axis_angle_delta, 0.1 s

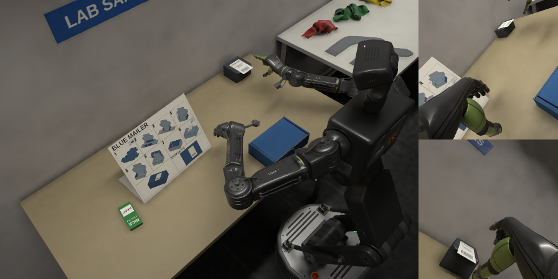R 697 -195 1008, 82 0 -57, 57 -1 82, 68, tips 15 -10 123, 15 102 125, 6 43 74, -10 40 66, -21 39 60. L 474 263 969, 5 -2 -100, -94 34 -5, 75, tips 15 -2 125, 21 -92 126, 4 -91 126, -12 -92 122, -28 -94 108. Base. Camera -291 967 2186, 52 -40 -76, -67 -74 -7

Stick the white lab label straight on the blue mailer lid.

right position: 0.4 0.0 -0.6; gripper: 5.5; thumb: 0.0 0.9 0.1; index: 0.0 -0.5 0.0; middle: 0.0 0.0 0.0; ring: 0.0 0.0 0.1; little: 0.0 0.0 0.0
left position: 0.0 0.0 0.0; rotation: 0.91 -0.41 0.00 0.1; gripper: 7.4; thumb: 0.0 0.0 0.0; index: 0.0 0.0 0.0; middle: 0.0 0.0 0.0; ring: 0.0 0.1 0.0; little: 0.0 0.0 0.0
base: 0.0 0.0 0.0
